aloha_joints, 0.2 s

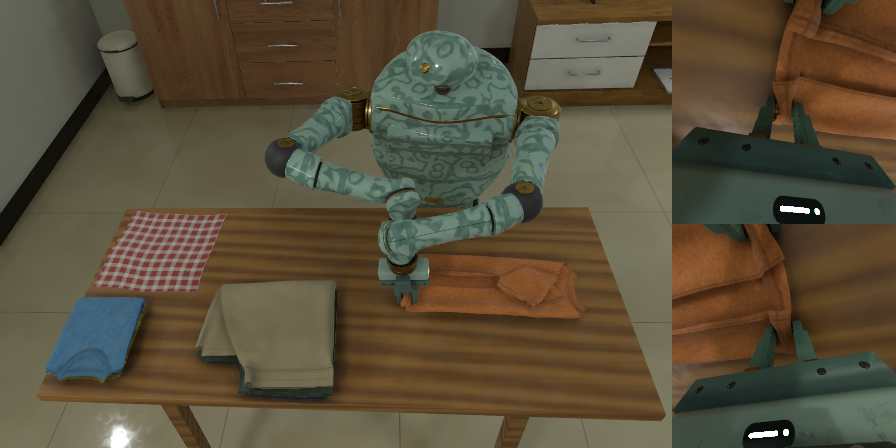R joints 122 25 -103 116 115 -85 109, 490 -44 775, 8 11 -99, 10 -99 -10, 25. L joints 110 -3 -89 63 -133 117 31, 602 -32 774, -2 10 -99, -8 99 10, 25. Torso joints 117. Base. Camera 1404 39 1827, -68 -19 -70, -21 98 -7
[1.912, -0.045, -1.559, 1.098, -2.315, 2.049, 0.537, 0.23, 2.124, 0.437, -1.801, 2.017, 2.007, -1.485, 1.910, 0.23, 0.117, 0.000, 0.000, 0.000]

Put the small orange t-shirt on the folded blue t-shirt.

[1.912, -0.025, -1.563, 1.119, -2.314, 2.051, 0.538, 0.20, 2.119, 0.417, -1.799, 2.005, 2.005, -1.480, 1.916, 0.20, 0.117, 0.000, 0.000, 0.000]
